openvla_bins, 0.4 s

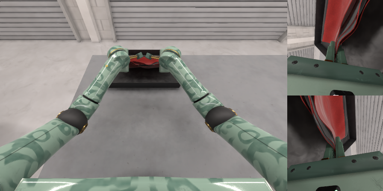R 104 -193 659, -1 -21 98, 0 -98 -21, 5. L -100 -195 657, 0 -21 98, 0 98 21, 5. Base. Head 0 54. Camera 1312, 0 -58 -81

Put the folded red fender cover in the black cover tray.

128 160 136 100 129 128 1 128 160 136 101 129 127 0 128 128 128 128 128
